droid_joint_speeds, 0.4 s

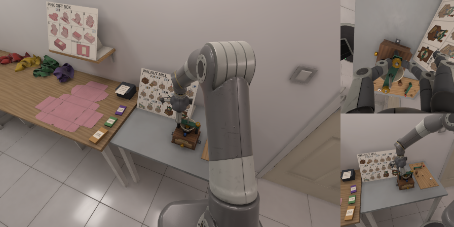R joints -4 36 4 98 -18 51 6, 634 66 182, 3 -1 -100, 99 -16 4, 21, tips 0 -24 175, 30 99 174, 0 20 177, -30 104 172. Torso joints 812. Base. Camera 19 152 900, 67 -4 -74, -6 -100 0

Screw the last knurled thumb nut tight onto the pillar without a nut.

[-0.15, 0.00, -0.19, -0.01, 0.13, 0.01, 0.63, 0.97, 0.000, 0.000, 0.000, 0.000, -0.004, 0.002, 0.000, 0.000, 0.000, 0.000, -0.008, 0.002, 0.000, 0.000, 0.000, 0.002]
